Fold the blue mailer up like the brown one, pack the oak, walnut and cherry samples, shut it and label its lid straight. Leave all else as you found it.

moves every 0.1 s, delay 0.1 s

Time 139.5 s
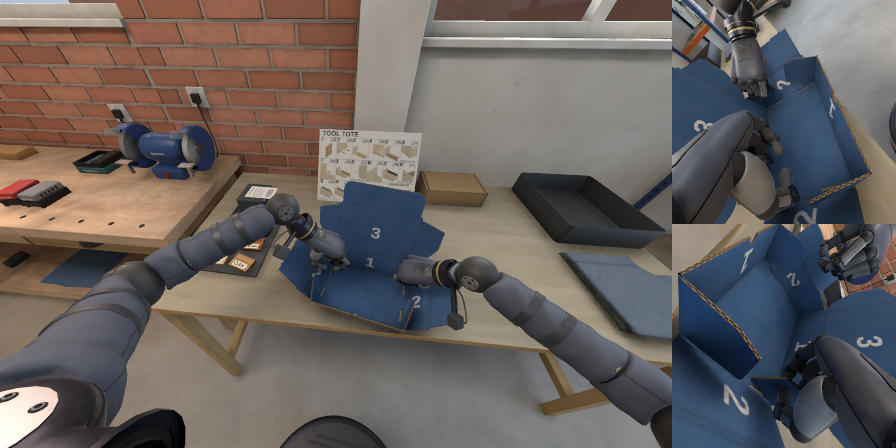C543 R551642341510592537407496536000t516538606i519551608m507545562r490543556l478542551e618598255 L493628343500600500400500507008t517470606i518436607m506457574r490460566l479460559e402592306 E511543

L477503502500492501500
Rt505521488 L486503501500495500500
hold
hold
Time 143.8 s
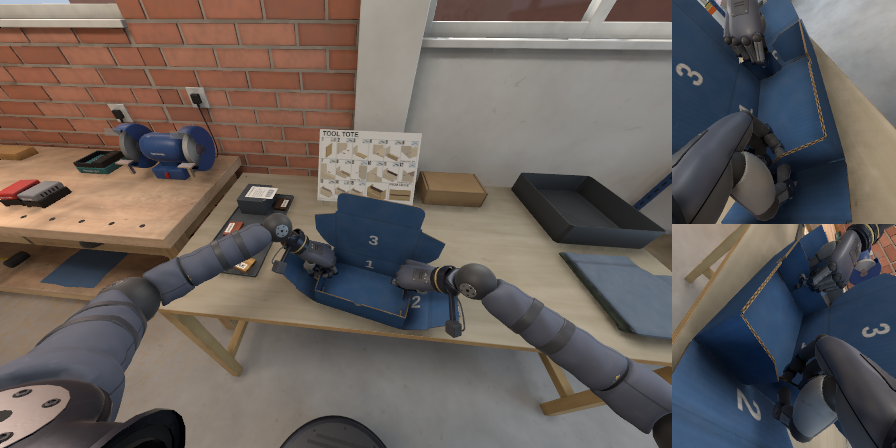C543 R550645339510592537407496536000t517538606i519551609m507545562r490543556l478542551e618600254 L490645349502600502400502502000t517464605i519449608m506456568r490460559l479460554e403598304 E511543

hold
Lm500500497r500499499l500499498
L497510502497499502500
Rt504516492i504483486 Lm500499498r500499499
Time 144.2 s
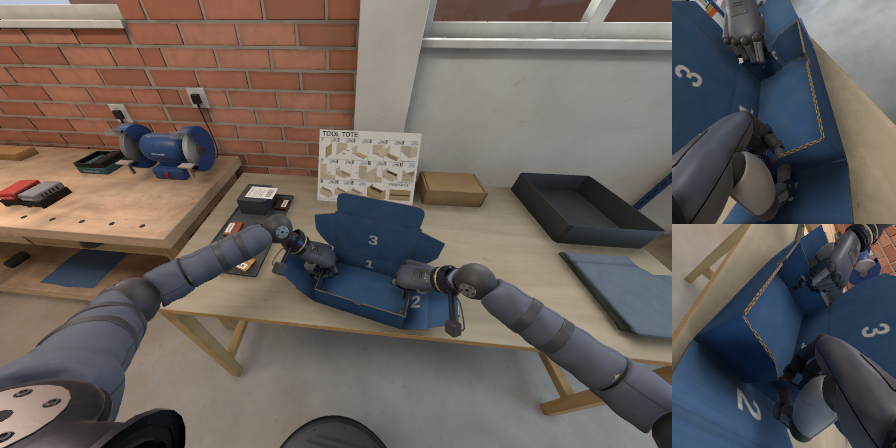C543 R550645339510592537407496536000t517538606i519551609m507545562r490543556l478542551e618600254 L490645349502600503400502502000t517464605i519449608m506456565r490459557l478459552e403598304 E511543

Rt501505498i501493496
Rt500499500i500501500
Rt500498500i500502500 Lr499498499
Rt500496500i500504500
Rt500495500i499504500
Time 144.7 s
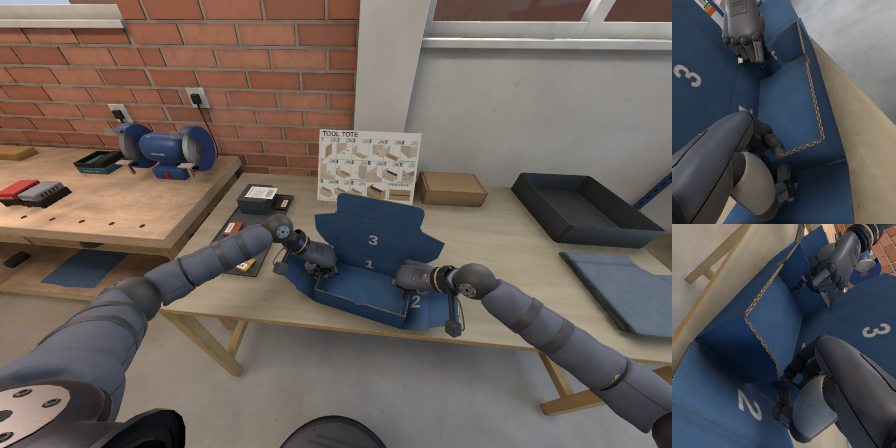C543 R550645339510592537407496535000t517536607i519553609m507546562r490543556l478542551e618600254 L491645349501600502400501502000t517464605i519449608m506455563r490457556l478458551e403598304 E511543

Rt500489501i498513500m500501504r500498504l500499501
Rt501492501m500499506l501498505
Rt501497499i499508499m499499510r500498507l500499504
Rt501501499m499498514r500500504l500499503
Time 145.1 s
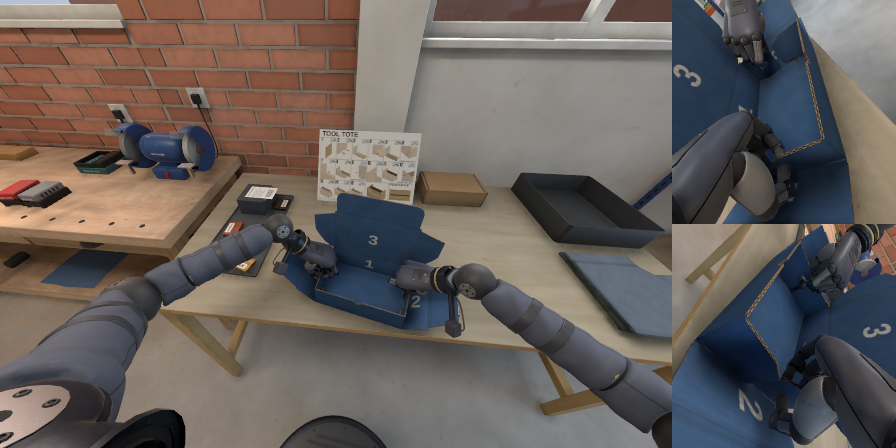C543 R550645339510592537407496535014t517527607i517565609m507545563r490541559l478540554e618600254 L490645349501600502400501502000t516464605i519449608m506455563r489456555l478458551e403598304 E511543

Rr500500502l500500502
Rr500500502
R502506502m500501511l501500502
R502489498m500502512r500500502 L497508502
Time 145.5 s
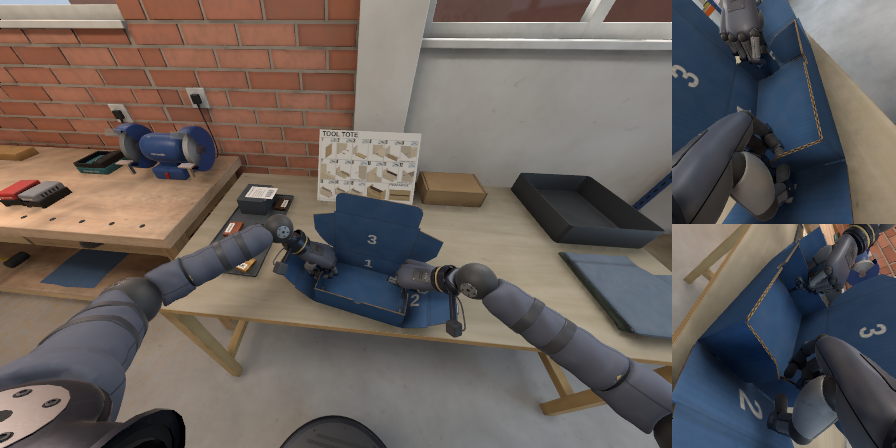C543 R550644339510592537407496535011t518528606i517565608m506542570r490541563l478540557e618599254 L490646349501600502400501502000t516464605i519449608m506455563r489456555l478458551e404599304 E511543

R503470494498500501500t499496500i499504500m500502512r500500502l500500502
R510461490498499506500t498488501i498513500m500501504l500500502
R519464485496498511500t497484509i498517509m500500498
R526473483495498515500t497485510m500499496r500499501
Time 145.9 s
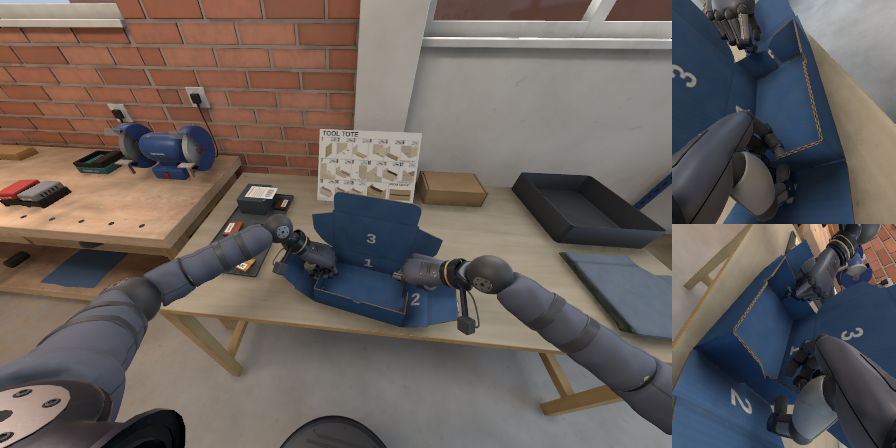C543 R553631334505594535407492535023t516521607i516573608m506544582r490541565l478540559e625592249 L490646348501600502400501502000t516464605i519449608m506455563r489457555l478458551e404598303 E511543

R530480484495498517500m500499494
R531485485495498517500i500503503m500500495
R530485486495498517500t500498501
R529485487495498518500
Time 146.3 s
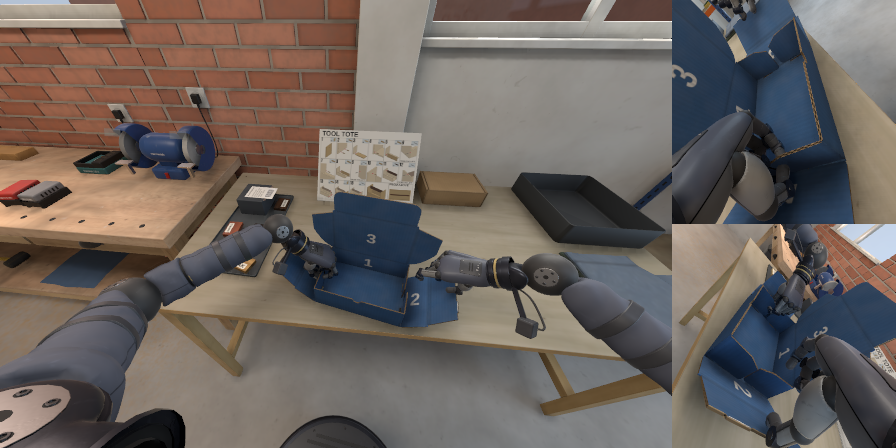C543 R565622327481594529410471533040t514509616i515584617m506543575r490540566l478540559e631585236 L490646348501600502400501502000t516464605i519449608m506455563r489457555l478458551e403598303 E511543

R528486486495497518500t501499500
R528486486496497517500
R527486487496498516500
R517491492497499510500e502494492
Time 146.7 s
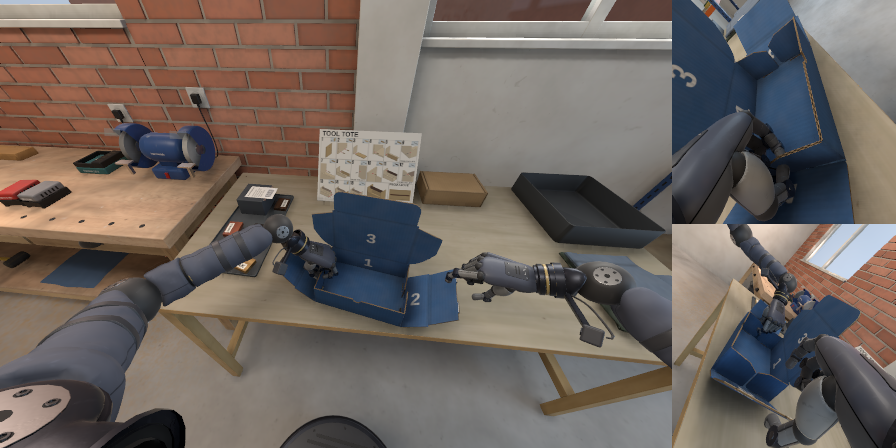C543 R576615320457587523419451532042t515508617i515585618m506544574r490540566l478540559e633582227 L490646348501600502400501502000t516464605i519449608m506455563r489457555l478458551e403598303 E511543

Re501496498
hold
hold
hold
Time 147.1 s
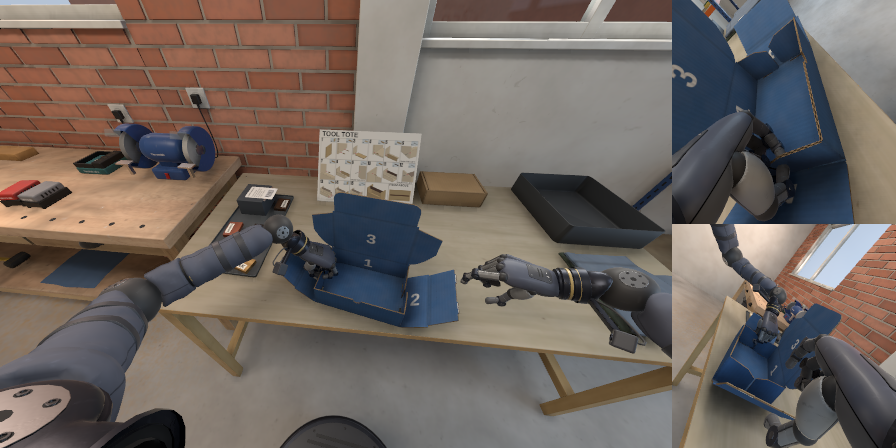C543 R579614318451585521422447533042t515508617i515585618m506544574r490540566l478540559e633581226 L490646348501600502400501502000t516464605i519449608m506455563r489457555l478458551e403599303 E511543

hold
R499500501
hold
hold
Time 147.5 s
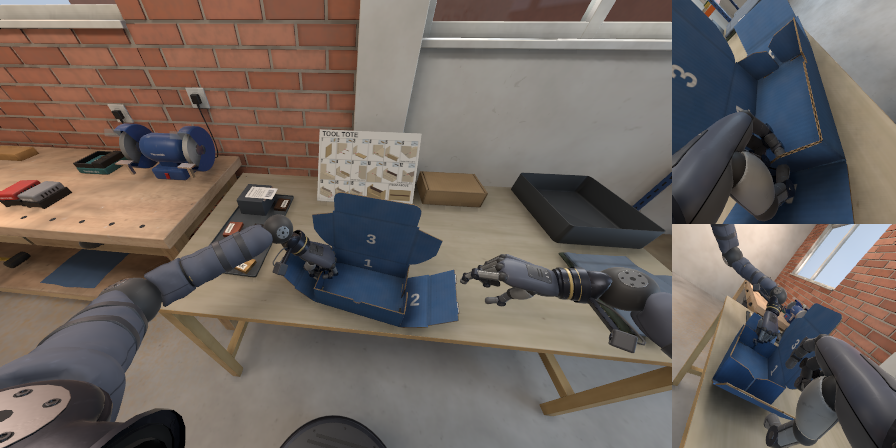C543 R579614318451585521422447533042t515508617i515585618m506544574r490540566l478540559e633581226 L490646348501600502400501502000t516464605i519449608m506455563r489457555l478458551e403599303 E511543

hold
Rt500500501i500501501m500500501
Rt501496504i501506504m499501511r500499505l501499501
Rt503489507i503513507m499509532r499501524l502497513
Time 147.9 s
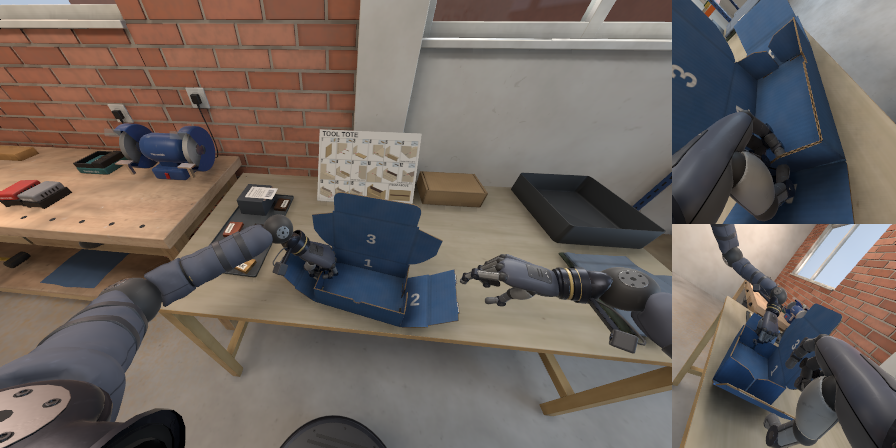C543 R579614318451585521422447533043t515507618i515587620m506544577r490540567l479539560e633581226 L490646348501600502400501502000t516464605i519449608m506455563r489457555l478458551e403599303 E511543

Rt500484506i505517505m498537547r496526550l499509538
Rt497485503i505514502m499559539r497557550l493541547
Rt499490500i502507499m499553519r498560531l491565530
Rt500495499i501502500r500544507l494556506
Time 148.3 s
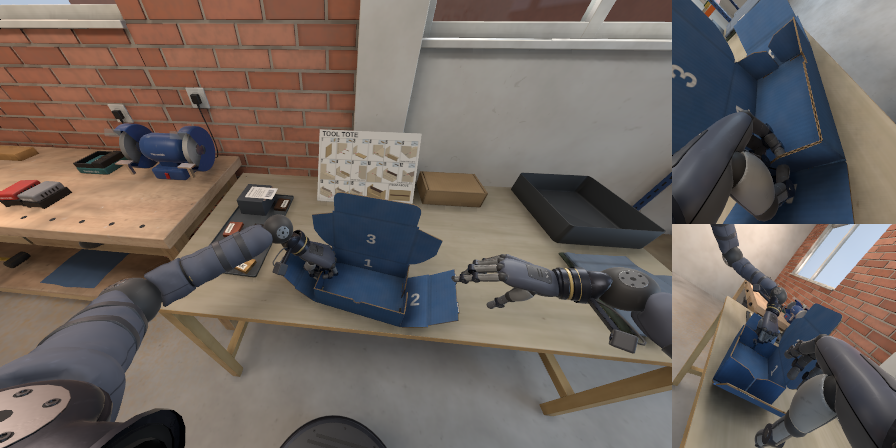C543 R579614318452585521422447533096t514489623i520605624m504595626r487586623l473573609e633581226 L490646348501600502400501502000t516464605i519449608m506455563r489457555l478458551e403599303 E511543

Rm500511499r501517498l499528495
Rr500509498l501510495
R501503501500500502500t500508501i501491501m500491500r500492499l501490504
R505508501501499504500t500512501i500484501m500488500r500488500l500494503 Lt503494498i501506496
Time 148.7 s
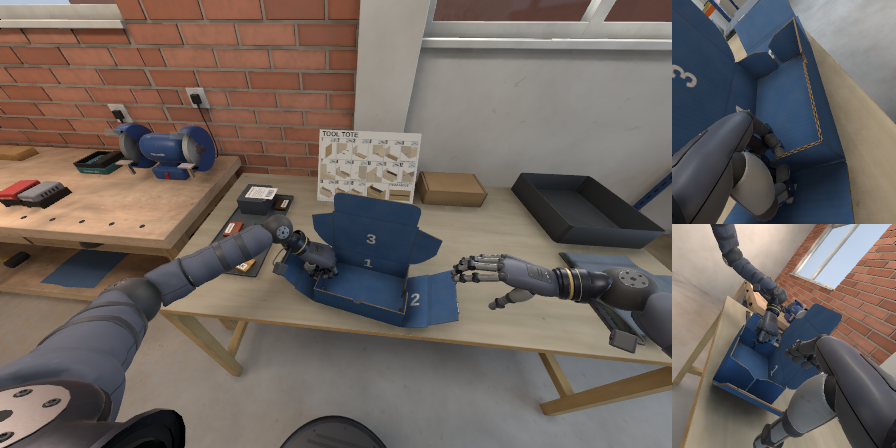C543 R579614318451584521422446533096t515489623i521604625m504604626r487604621l472601604e633581226 L490646348501600502400501502000t516464605i519449608m506455563r489457555l478458551e403599303 E511543

R508512501502499506500t500514501m500489500
R509513500502500507500t499513500i500489500m500488500r500489500l500495502
R508512500503500506500t500506501i500499500m500498500r500494500
R508512500503500506500t500518500i500491500m500494499r500495500l500493502
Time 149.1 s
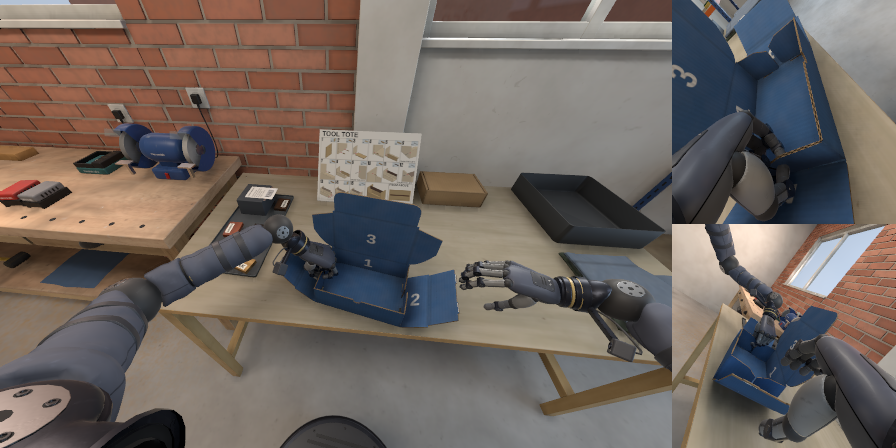C543 R582619317443579524427438530069t515505624i521587625m504589626r487588622l472592608e631586225 L490646348501600502400501502000t516464605i519449608m506455563r489457555l478458551e403599303 E511543

R508513500502499506500t500503500i500498500m500496500l500496501
R509514501502499506500t500513499i500493500m500495500
R508515501502500506500t500495499i500502500e489522500
R507517501502500506500t500496500e486527500
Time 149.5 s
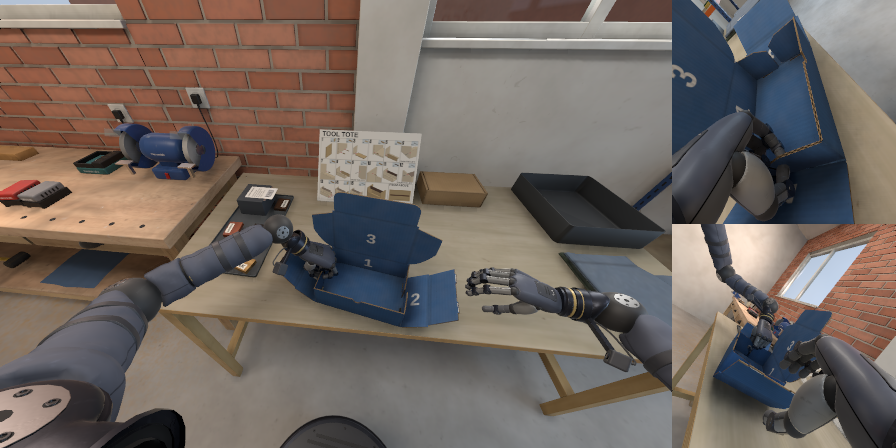C543 R586624317436572526433431527054t515515624i521582626m504586625r488586622l472588609e628593225 L490646348501600502400501502000t516464605i519449608m506455563r489457555l478458551e403599303 E511543

R505520500502500505500e487524502
R503520501501500503500
R500520502500500502500
R498521503
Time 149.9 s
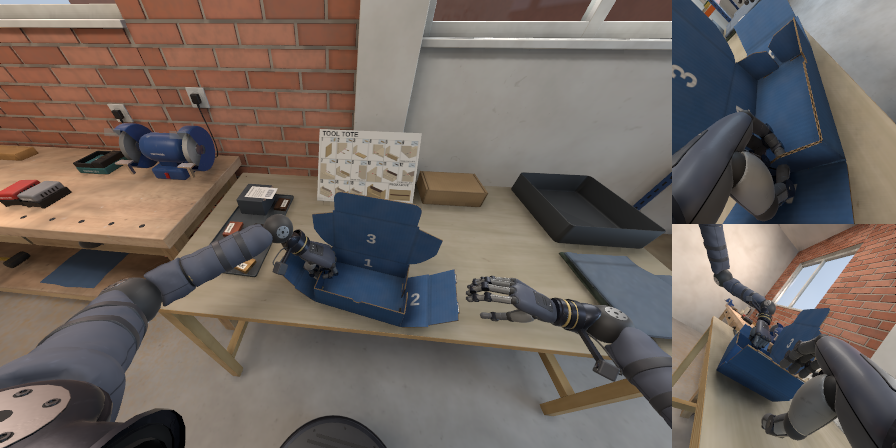C543 R587632317432567528438426525062t515509625i521585625m504585625r488586622l472588609e624600226 L490646348501600502400501502000t516464605i519449608m506455563r489457555l478458551e403598303 E511543

R492517504
R484508507
R477503508
R475501509
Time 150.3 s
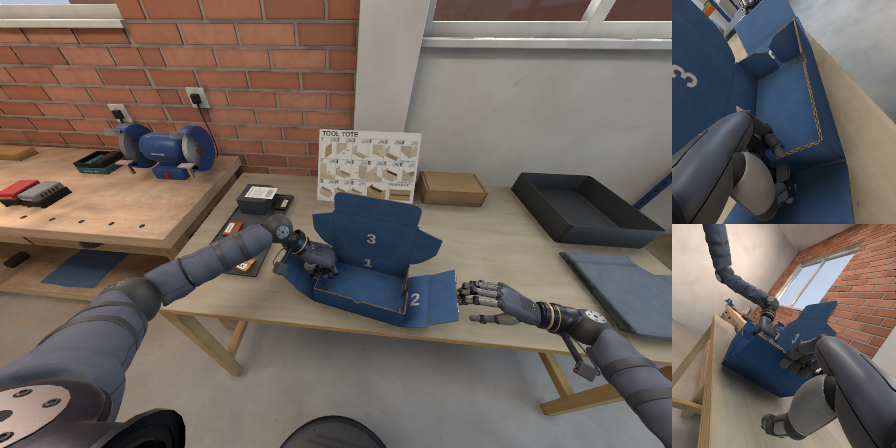C543 R581636319431567528438426525062t515509625i521585625m504585625r488586622l472588609e621604228 L490646348501600502400501502000t516464605i519449608m506455563r489456555l478458551e403598303 E511543

R476498509500500500500
R479492508501500502500e497502504
R480489508502500504500e497503503
R479489508502500504500
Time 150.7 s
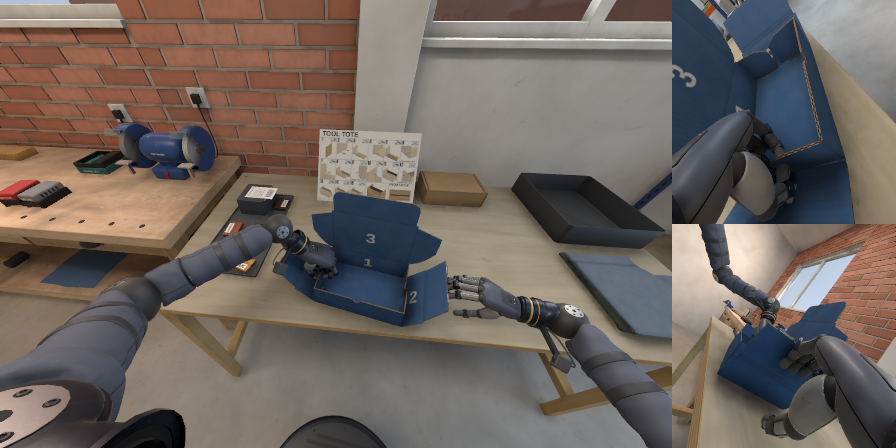C543 R572634322430565529440424524062t515509625i521585625m504585625r488586622l472588609e619606229 L490646349501600502400501502000t516464605i519449608m506455563r489457555l478458551e403599303 E511543

R478491508501500504500
R478492508502500505500
R477494508502500505500
R477496509501500504500
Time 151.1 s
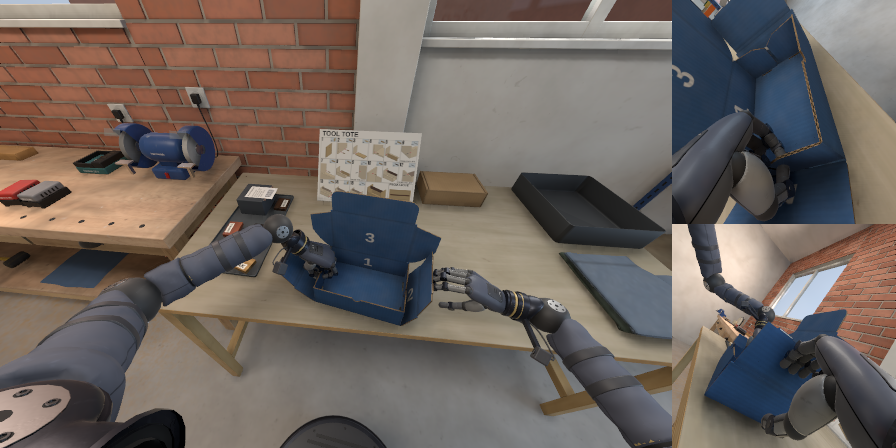C543 R562629325425559530445419522062t515509625i521585625m504585625r488586622l472588609e616610231 L490646349501600502400501502000t516464605i519449608m506455563r489457555l478458551e403598303 E511543

R476498509501500502500
R476500509e493505508
R476502509e494504508 Lt504494498
R477504509i501501500
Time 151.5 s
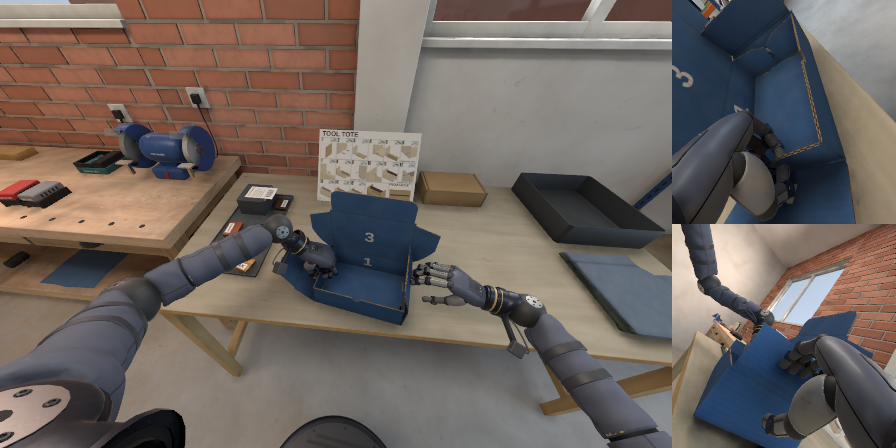C543 R552629328424558531446418521062t515509625i521585625m504585625r488586622l472588609e612613235 L490646349501600502400501501000t516464605i519449608m506455563r489457555l478458551e403599303 E511543

R479506508499500498500
R483506507497500495500
R488504505497499494500i500502500
R494502503i499500500
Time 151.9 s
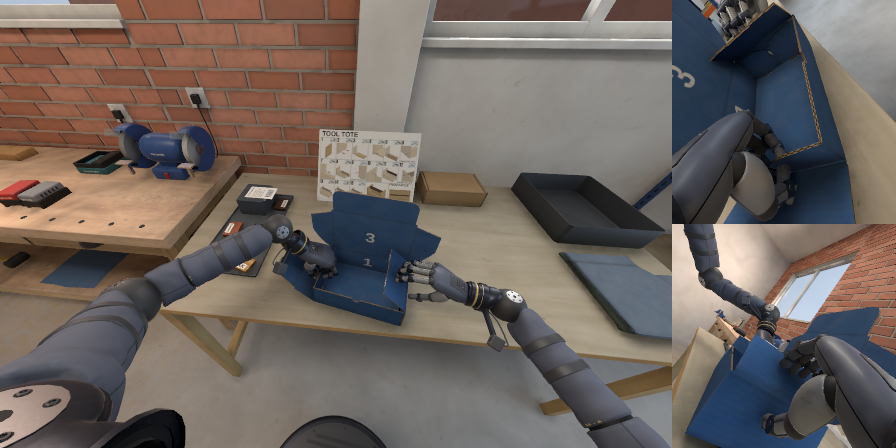C543 R545631331427562529442422523062t515509625i522586625m504584625r488586622l472588609e611614239 L490646349501600502400501502000t516464606i519449608m506455563r489456555l478458551e403599303 E511543

hold
Rm500502501
R499501501500500499500
hold
hold
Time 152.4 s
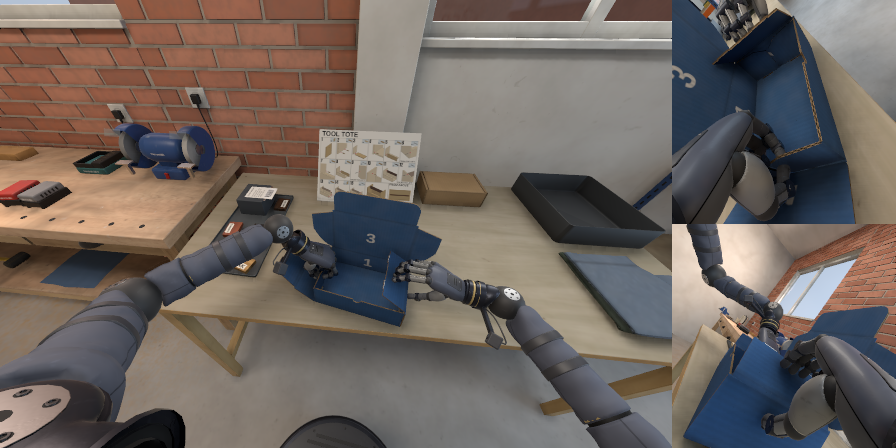C543 R545631331428563528441422522062t515509625i521585625m504585625r488586622l472588609e611613239 L490646349501600502400501502000t516464606i519449608m506455563r489456555l478458551e403599303 E511543

R496501503497499493500r500499500
R493500505494498486500m499500500l500499500
R493500506493498483500t500505500i500497500m500498500
R494502505493499482500t500508500i500496500r500494500l500494500
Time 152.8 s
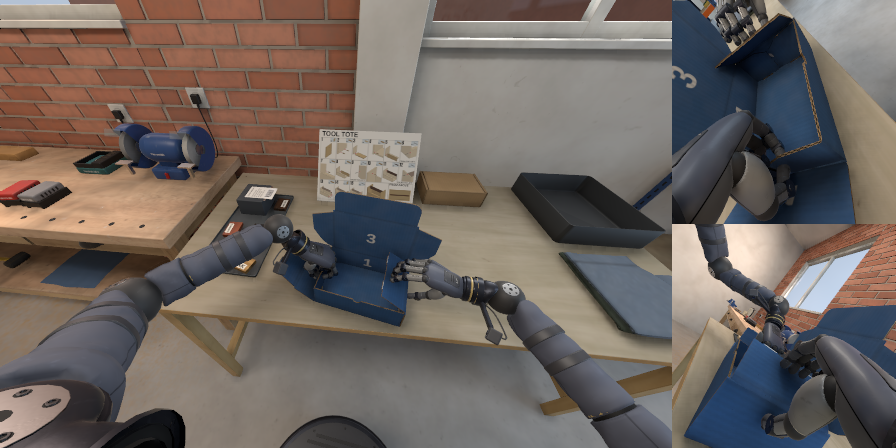C543 R543631331436573523431432525063t515508625i521585625m504585625r488586622l472587609e615608243 L490646349500600502400500502000t516464606i519449608m506455563r489456555l478458551e403598303 E511543

R494504504494500482500e513477518
R494505503494500483500t500507500i500497500m500497500r500494500l500495500e510478519
R494506503494500483500t500507500
R494507503494500483500i500497500m500496500r500498500l500498500
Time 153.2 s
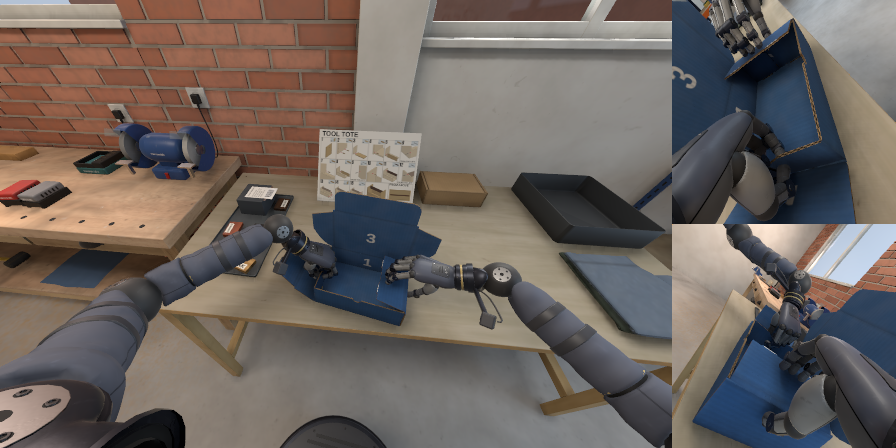C543 R542633332457589516416454530057t515511625i521582625m504584625r488579622l472581609e619599251 L490646349500600502400500502000t516464606i519449608m506455563r489456555l478458551e403598303 E511543

R494509503493500483500t500507500r500498500
R495512503493500483500
R496513502494500484500
R498514501495500486500t501509499i500497500m500496500r500498500l500498500
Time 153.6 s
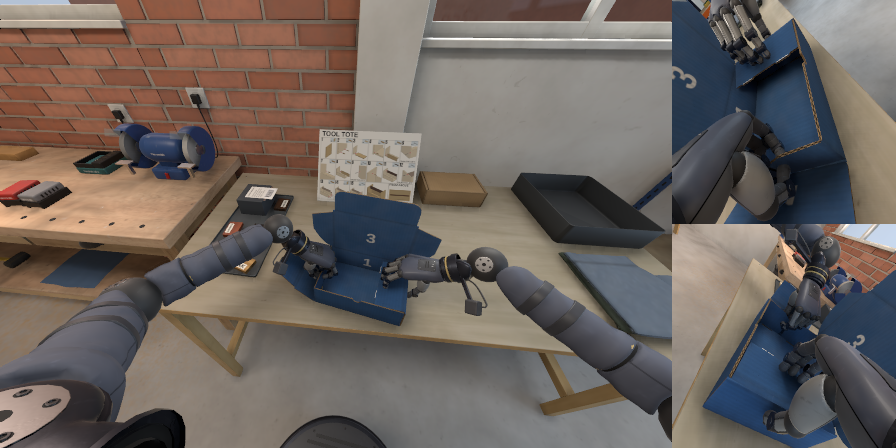C543 R542637332481598507408480534052t515514625i521579625m504582625r488577622l472580609e618594260 L490646349501600502400501502000t516464606i519449608m506455563r489456555l478458551e403599303 E511543

R499512501496500489500t501510499i500496500m500496500r500497500l500497500
R500511500496500491500t501507499m500496500r500497500l500496500
R500510500496500492500t500506499i500496499m500496499r500496500l500496500
R500510500496500492500t500506499m500496499
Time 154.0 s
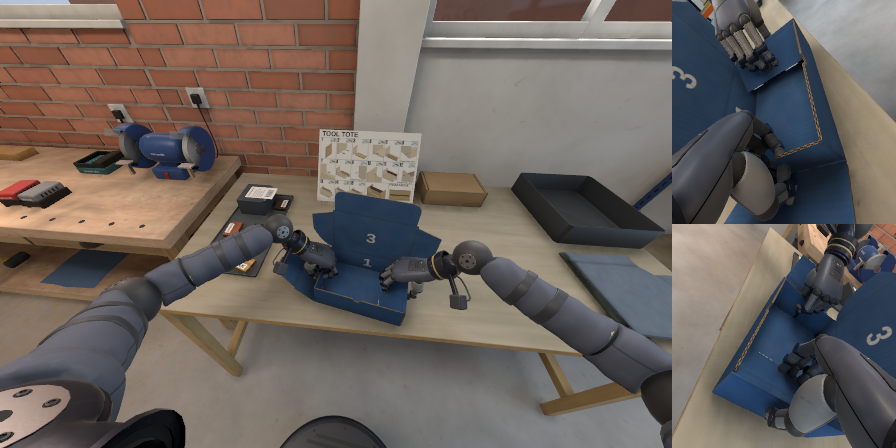C543 R543641332497600502406496535044t515518624i521576625m504578625r488575622l472576609e616593265 L490646349501600502400501502000t516464606i519449608m506455563r489456555l478458551e403599303 E511543

R500509500496499492500i500497500m500496500r500497500l500497500
R500508500496499492500r500499500
R500507500496500491500t500505500r500499500
R501507500497500492500t500505500i500497500m500498500r500499500l501498500
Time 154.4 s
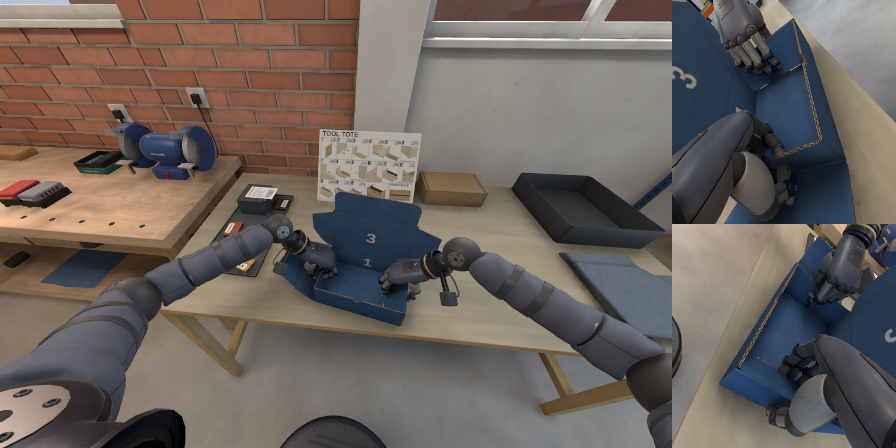C543 R544643332509600497406509534037t515522624i520573625m504574625r488572622l472573609e614591269 L490646349501600502400501502000t516464606i519449608m506455563r489456555l478458551e403599303 E511543

R502507499498500495500m500498500
R503506499t500505500i500496500m500497500r500498500l500497500
R503504499i500496500m500497500l500497500
R503503499m500497500l500497500
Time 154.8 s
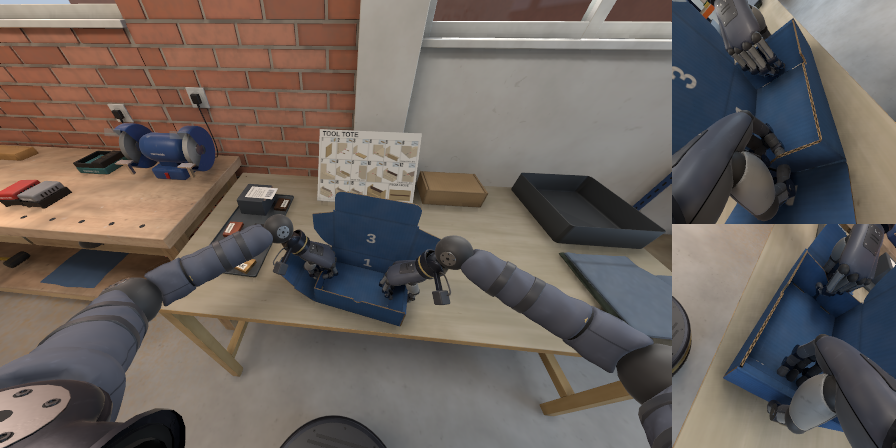C543 R545645331515599495407516534030t515526624i520570625m504572625r488570622l472570609e614591270 L490646349501600502400501502000t516464606i519449608m506455563r489456555l478458551e404599303 E511543

R502502499500499503500t501504499m500497500l500497500
R502501499501499506500t501504499i500497499m500497500r500499500l500497500
R502501499502500507500i500496499m500497500
R502501500502500507500t500504499m500496499l500498500
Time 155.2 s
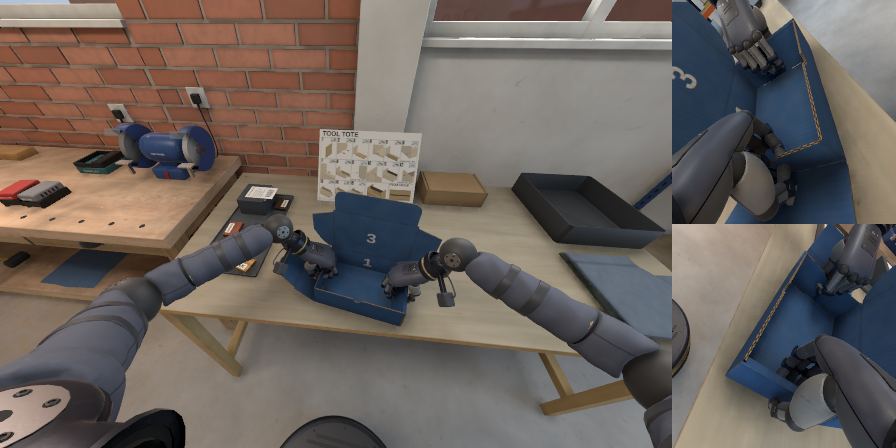C543 R545645331510599497406510534025t515529623i520569625m504570625r488570622l472567609e615592266 L490646348501600502400501502000t516464606i519449608m506455563r489456555l478458551e404598303 E511543

R503500500502500507500t500504499i500495499r500499500
R502500500502500506500t500505499i500494499m500495499
R502500500501500504500t500506499r500498499
Rt501507499i500493499
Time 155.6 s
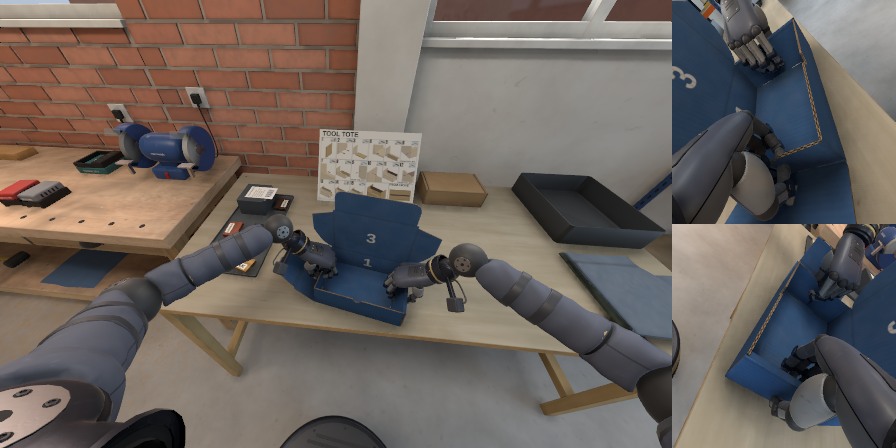C543 R546645331501600500406501534023t515531623i520568625m504569625r488569622l472565609e617593263 L490646349501600502400501502000t516464606i519449608m506455563r489456555l478458551e404598303 E511543

Rt501508498i500492498m500494498l500499500
Rt501509498i500491498m500493498r500499500
R500501501501500501500t501510497i500490498l500498500
R501501500502500506500t501511497m500492498
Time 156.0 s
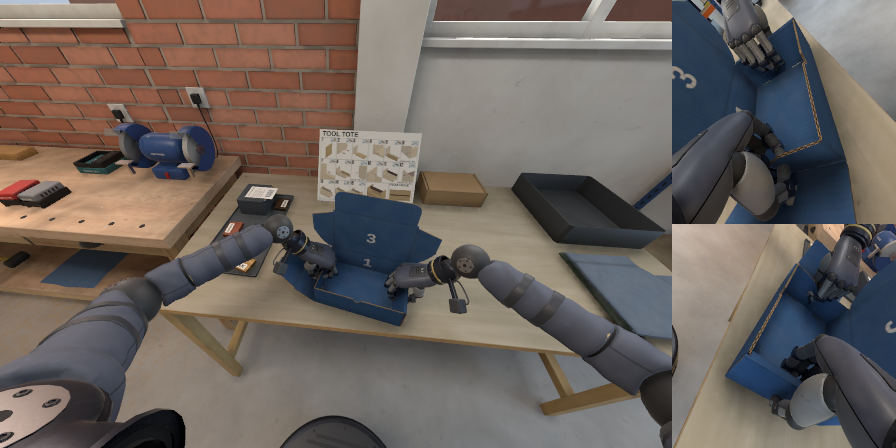C543 R546645331500600500406500534021t515532623i521567625m504568625r488568621l472564609e617593263 L490646348501600502400501502000t516464606i519449608m506455563r489456555l478458551e404599303 E511543

R502500500503500510500t501513496i500490497r500498500e507502487
R502500500502500507500t501515496i500489497
R501500501501500503500t501516495i500489497m501492497l501498500
Rt502516495i500488497m501491497r500497499
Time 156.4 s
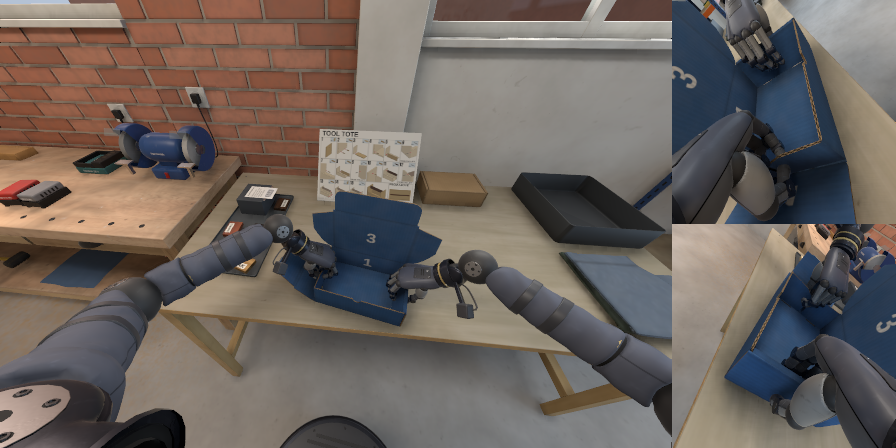C543 R546645331490599503406490534019t515533623i521566625m504567626r488568621l472565609e619594259 L490646349501600502400501502000t516464606i519449608m506455563r489456555l478458551e403598303 E511543

Rt502518494i499487496
hold
Rt502520493i499486496m500490496l500497499
Rt502521492
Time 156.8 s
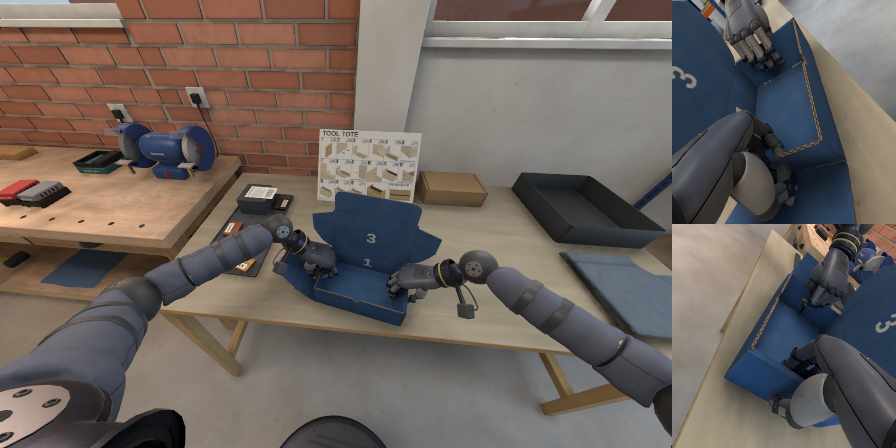C543 R546645331490599503406490533019t515533623i521565625m504566626r487567621l472564610e619594259 L490646349501600502400501502000t516464606i519449608m506455563r489456555l478458551e403598303 E511543

R501501500501501502500t502522492i500485495m500490496
R502501500502501507500t502523491m500490496
R502500500503500510500t502524491i499484495m500489496
Rt503524490i499485495r500498500
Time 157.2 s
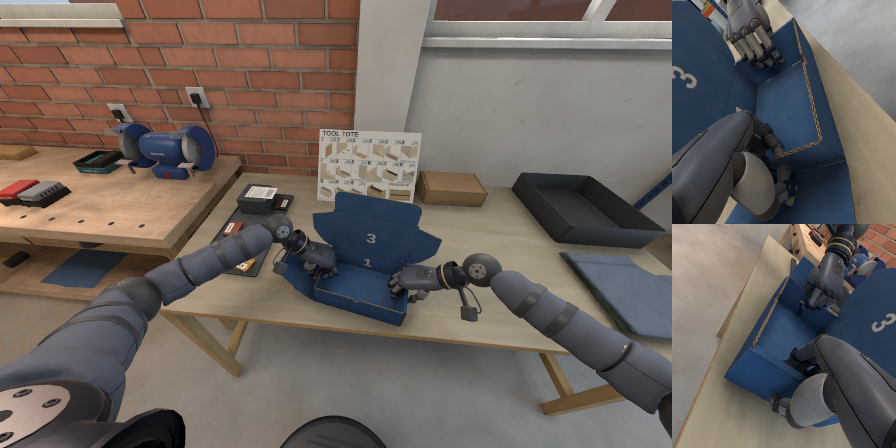C543 R546645330482598506407482533013t515535622i521563625m504564625r488566621l472564609e620595256 L490646349501600502400501502000t516464606i519449608m506455563r489456555l478458551e403598303 E511543

hold
R499500502501501501500t503524490i500486495r500498500l501496499
hold
Rt503526489i499485494m501491496r500497500
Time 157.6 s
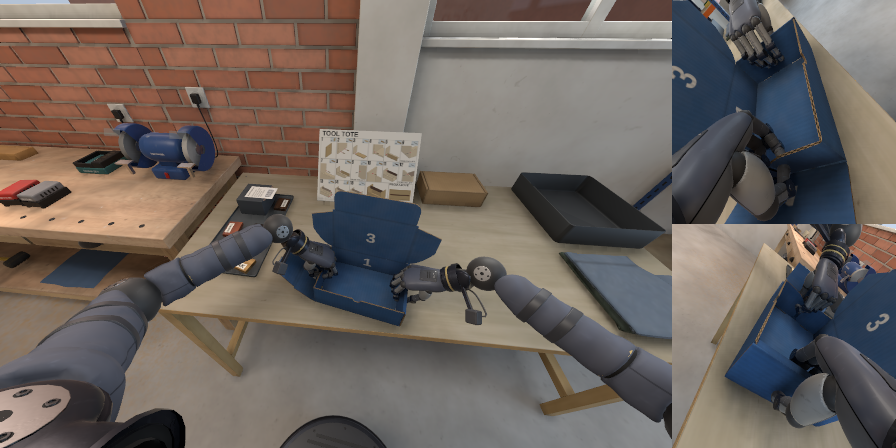C543 R547645330481598507408480533008t516537622i521560624m504561624r488563621l472563609e620595255 L490646349501600502400501501000t516464606i519449608m506455563r489456555l478458551e403598303 E511543

Rt503527488i499485494m501491496
Rt503526488i499486495m500492497r500497500
Rt503527487i500485494r500497499l500496500
R497500502499500499500m500492497r500497499
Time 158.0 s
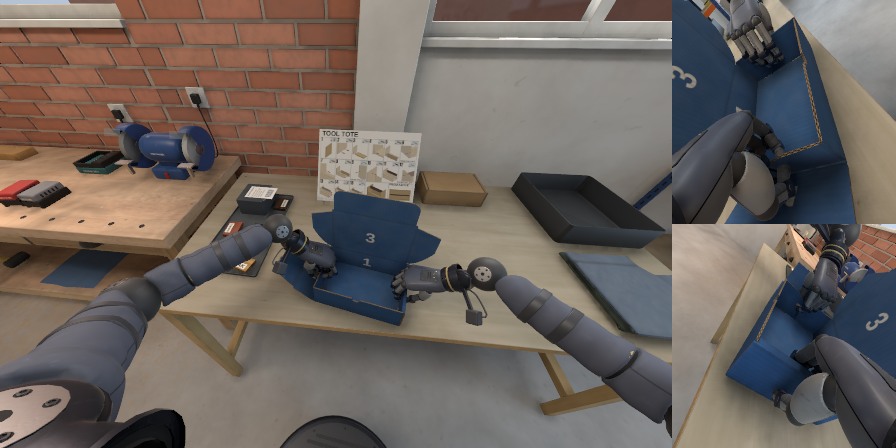C543 R547645330481598507408479533004t516539622i520557624m504559624r487561621l472563609e620595255 L490646349501600502400501501000t516464606i519449608m506455563r489456555l478458551e403598303 E511543

R496500503497500494500t503528486m501492496
R495500504496500489500l501495499
R495501504495500486500
R495502504495500484500
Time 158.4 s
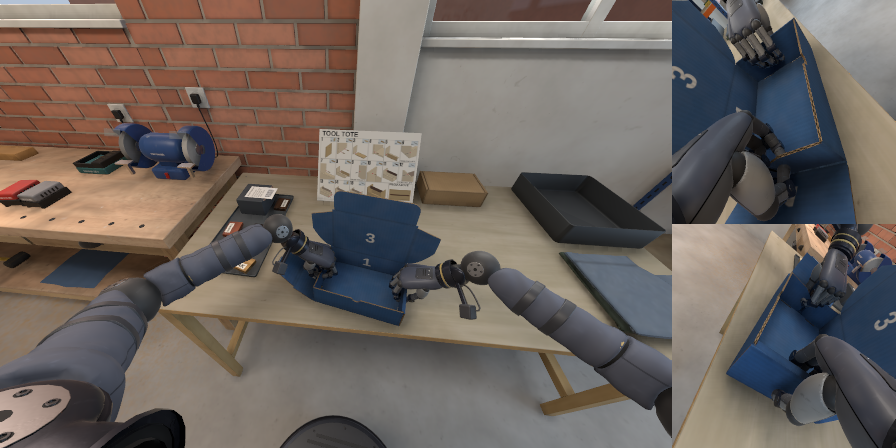C543 R547645331495600502406494533004t516539622i521557624m504558624r487560620l472560609e618593261 L490646349501600502400501501000t516464606i519449608m506455563r489457555l478459551e403598303 E511543

R496504504495500485500
R497507504495500487500
R498509503496500492500
R499510502498500496500t503530484m500494498l499499500
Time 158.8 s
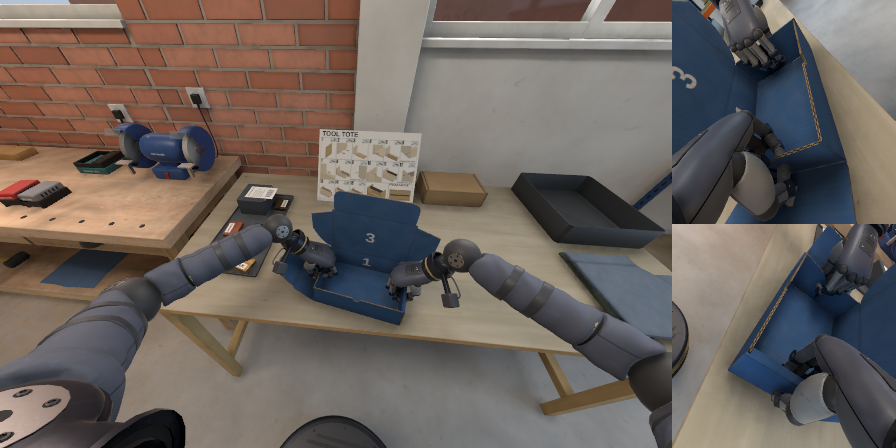C543 R546646332512599496406513533004t516538623i521556623m505557623r488559620l473557608e615591269 L490646349501600502400501501000t516464606i519449608m506455563r489456555l478459551e403598304 E511543

R499510502
Rt503524489i499489496m500496499r500499500l500500501
R500510502t501509497i500496499m500499500l501500500
Rt500499500i500501500m500501500r500501500l501501500
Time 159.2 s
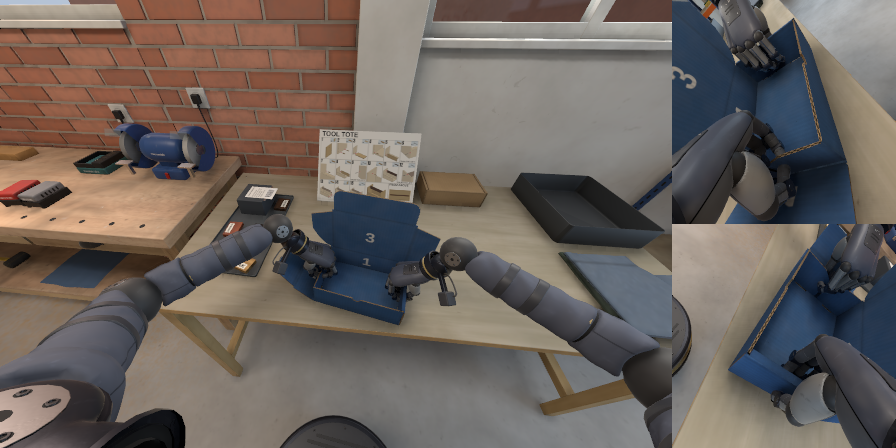C543 R546646332513599496406513533005t516537623i521556623m504557623r487558620l473557609e614591269 L490646349501600502400501501000t516464606i519449608m506455563r489456555l478459551e403599304 E511543

Rt500498500i500503500m500502500r500503500l500502499
R500508501t500498500i500504500m500504500r500505500l500504500
Rt500497500i500504500m500505500r500505500l500505500
R500501500500501500500t499494501i500506501m500506501r500504501l500509501 L499507499
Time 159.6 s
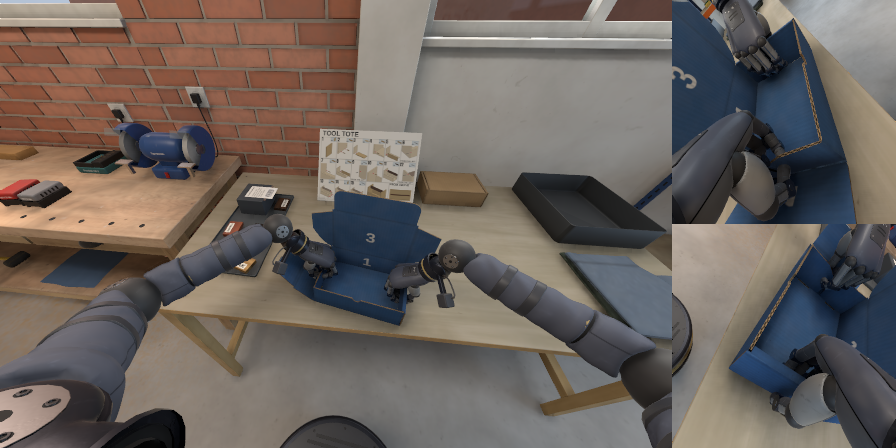C543 R546648331513599495406514532012t516534623i521560624m504561623r487563620l473561608e614592269 L490646349501600502400501501000t516464606i519449608m506455563r489456555l478459551e403598303 E511543

Rt499494501m500504502r500503501
Ri500504501m500503502r500502501
Ri500503501r500502501l499502500
Rm500501501
hold
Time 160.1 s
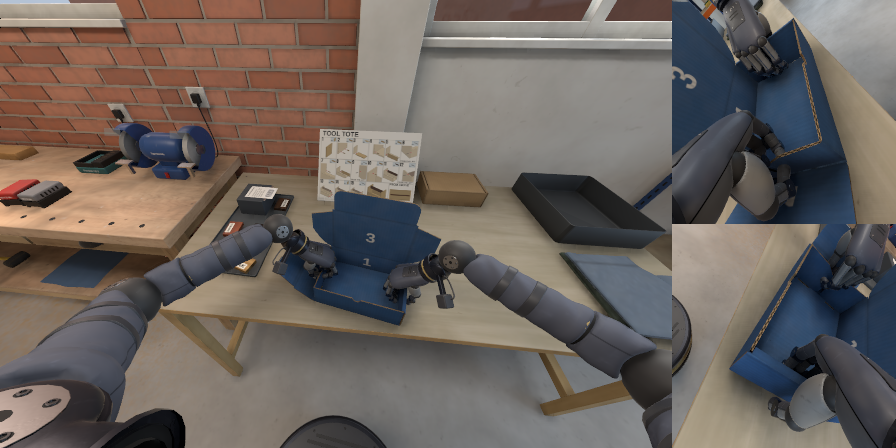C543 R546648331513599495407514533023t515528624i521566625m504566625r487566622l472568609e614592268 L490646349501600502400501501000t516464606i519449608m506455563r489456555l478459551e403598303 E511543

hold
R502489503502499504500t500503500i500499500m500499500r500499500l500499500 Lt505488495i502510494m500500501r500501502
R502478505503499508500t500507499i500497499m500498499 Lt506482489i504515488l500500501
R503473504503500509500t500502500i500499500m500499500 Lt506479487i505518486r500500501
R503474503502500508500t500498500 Lt506478486m500500499
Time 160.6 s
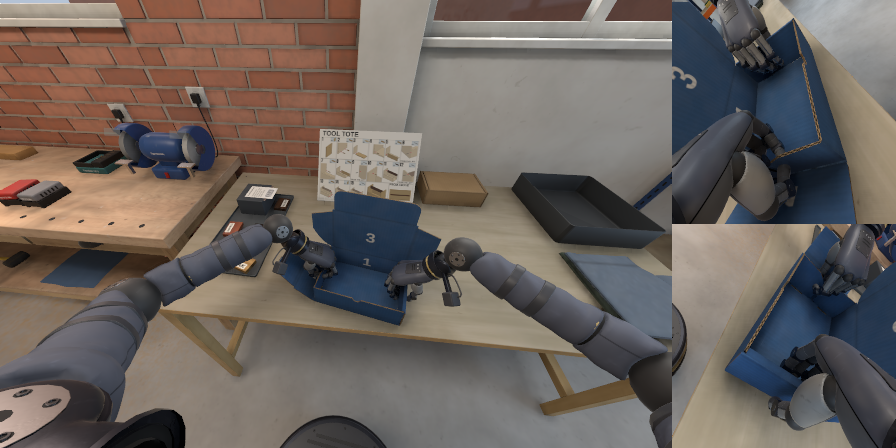C543 R547642332506600498406506533018t515532624i521564625m504565625r487566622l472568609e617590266 L490646349501600502400501501000t516464606i519449608m506455564r490457556l478459551e403598303 E511543

R502474503t500496501 L499507499l501500500
R502475502m500501500e505489501
R506484499500500500500e507489498 Li505519485
R511495497
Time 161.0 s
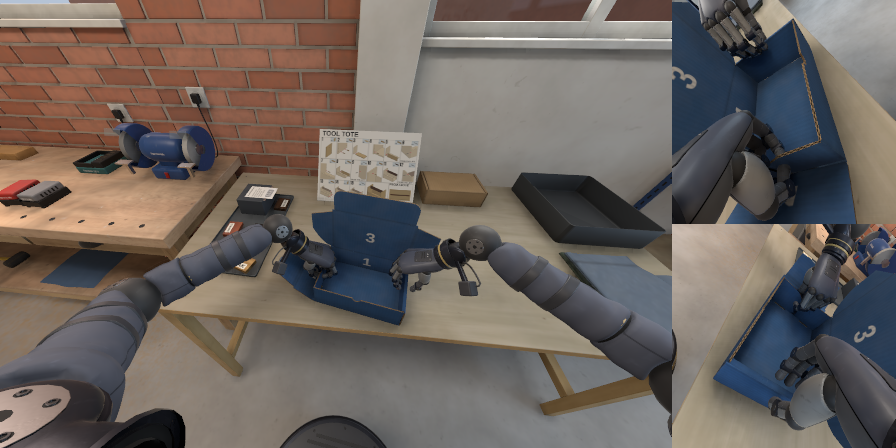C543 R547631333500600500406500533022t515528624i521565625m504565625r487566622l472568609e620586265 L490646349501600502400501502000t516464606i519449608m506455563r490457556l478459551e403598303 E511543

R509506498
R503511501
R500514501
R501517501
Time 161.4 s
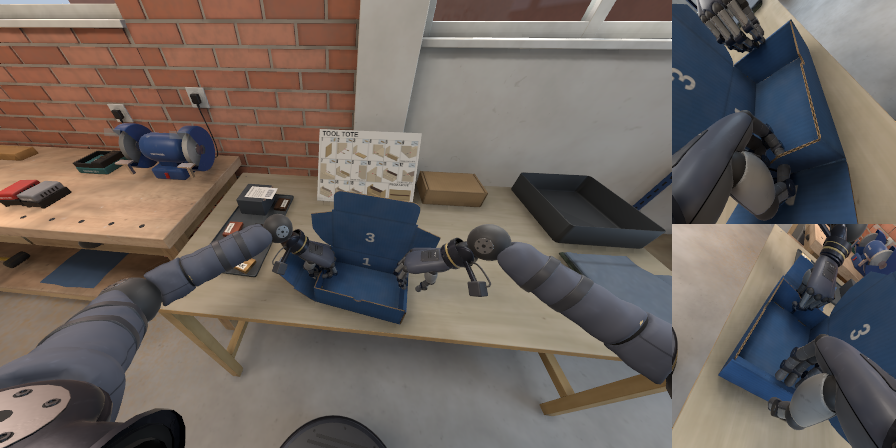C543 R550632332500600501405499533021t515528625i521565625m505564623r487566622l472568609e620587264 L490646349501600502400501502000t516464606i519449608m506455563r490457556l478459551e404598303 E511543

R503517500m499503503
R503514500
R504505500
R504496500
